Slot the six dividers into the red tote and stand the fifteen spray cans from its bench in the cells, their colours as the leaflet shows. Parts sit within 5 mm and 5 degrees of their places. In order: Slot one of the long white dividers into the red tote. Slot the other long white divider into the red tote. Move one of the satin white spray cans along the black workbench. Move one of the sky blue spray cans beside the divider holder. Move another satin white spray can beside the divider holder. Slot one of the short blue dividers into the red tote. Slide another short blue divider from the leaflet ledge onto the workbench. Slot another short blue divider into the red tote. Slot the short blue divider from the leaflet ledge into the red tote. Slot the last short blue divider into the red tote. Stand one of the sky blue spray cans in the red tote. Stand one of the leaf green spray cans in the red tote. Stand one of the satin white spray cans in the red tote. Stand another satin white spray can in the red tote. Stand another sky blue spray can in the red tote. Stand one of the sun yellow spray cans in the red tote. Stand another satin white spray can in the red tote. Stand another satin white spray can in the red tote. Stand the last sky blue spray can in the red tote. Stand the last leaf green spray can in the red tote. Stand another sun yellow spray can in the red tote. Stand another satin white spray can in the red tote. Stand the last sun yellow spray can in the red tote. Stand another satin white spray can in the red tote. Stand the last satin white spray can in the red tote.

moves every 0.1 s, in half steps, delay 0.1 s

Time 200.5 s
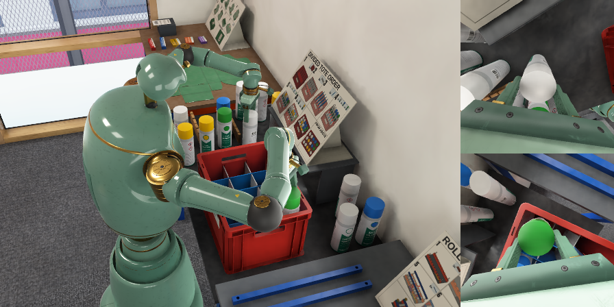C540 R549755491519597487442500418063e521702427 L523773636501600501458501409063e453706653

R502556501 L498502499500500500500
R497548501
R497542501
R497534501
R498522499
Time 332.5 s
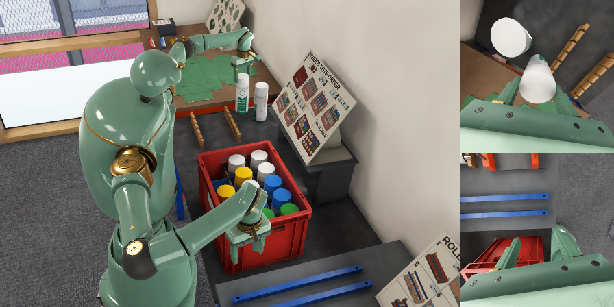C540 R512746429500600499411499455068e448705396 L516757700500600500418499442063e451706670

L500386477500506500500
L499390462501508498500
L496396449499510497500
L495404434498512499500
L493414421497516501500
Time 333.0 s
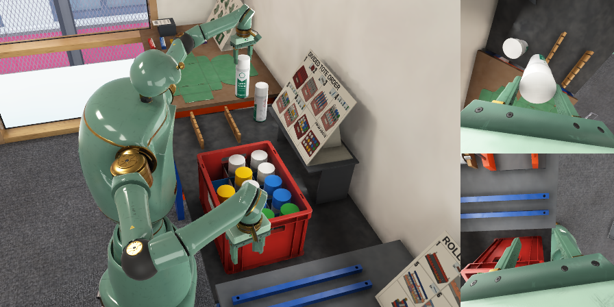C540 R512746429500600499411499455068e448705396 L515730689499600499414499449063e452700669

L493426410497518501500
L492438400496520500500e491468495
L490450394496520500500
L487456392496522502500
L486466390496522502500
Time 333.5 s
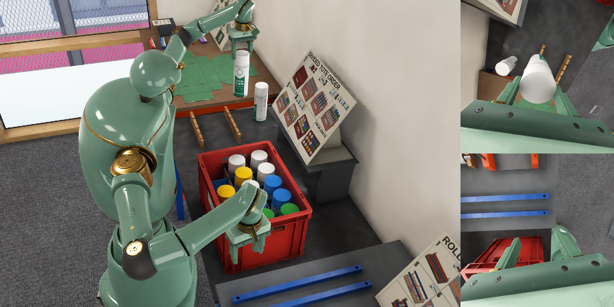C540 R512746429500600499411499455068e448706396 L513715662498600497406497466063e451694668

L488474386496524502500
L488482386496524502500
L488488383496524502500e525482489
L487492385496522502500
L487494385496522502500
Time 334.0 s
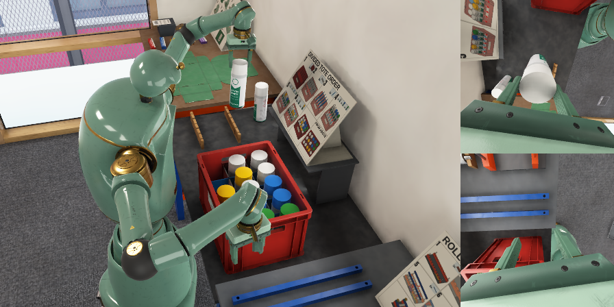C540 R512746429500600499411499455068e448706396 L510712635496600495401495485063e455690666

L487494385496524502500
L487494385496524502500
L487496385498524503500
L487496385498524503500
L487494385496524502500
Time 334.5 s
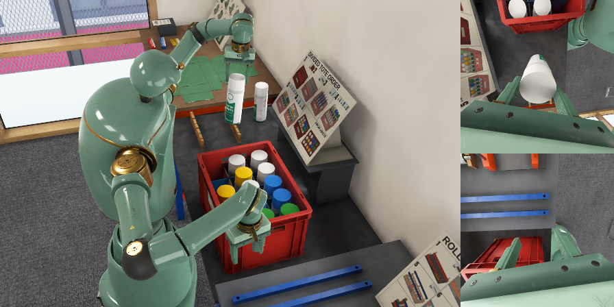C540 R512746429500600499411499455068e448706396 L507711605492600495401493507063e468686660

L487494385496524502500
L486496387497522501500
L486496387497522501500
L486496387498524503500
L488494386498524503500
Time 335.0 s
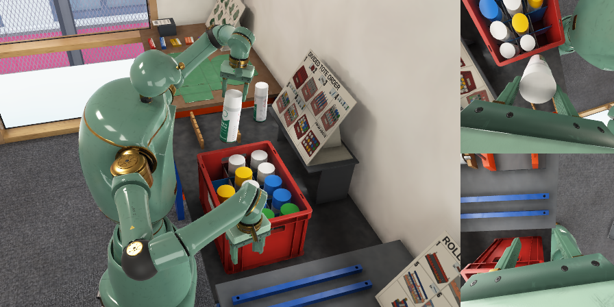C540 R512746429500600499411499455068e448706396 L504711574490599494404492528063e487682644

L488496386496524502500
L487496388496524502500
L486496390497522501500
L487494392497522501500
L490494415497518501500
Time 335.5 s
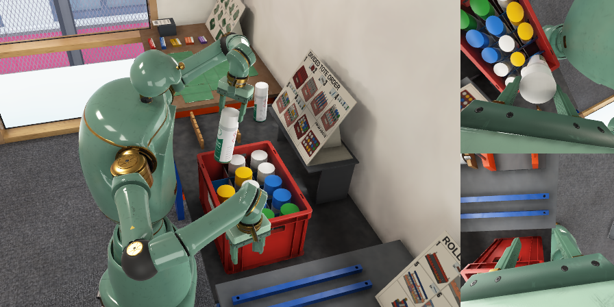C540 R512746429500600499411499455068e448706396 L501711541486599495414490550063e503678613

L493496445497512501500
L496498475
L497498494
L498498499
hold
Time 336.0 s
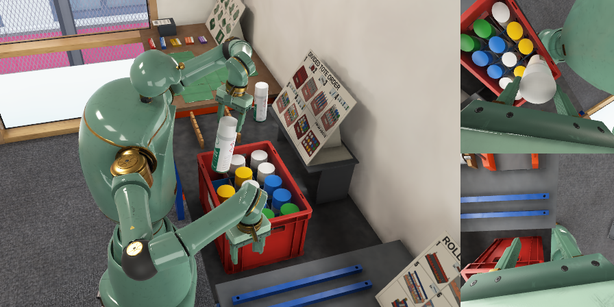C540 R512746429500600499411499455068e448706396 L500711534485599495416490554063e505677606

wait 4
L497496501
hold
L496496502
L497496501
hold
hold
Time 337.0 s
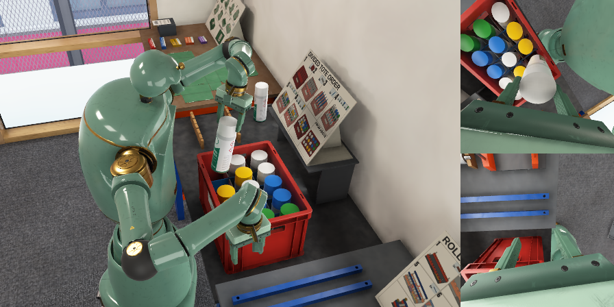C540 R512746429500600499411499455068e448706396 L500711534485599495416490554063e505677606

L498516496500502500500
L497538494
L498554496
L500562500
L499566502
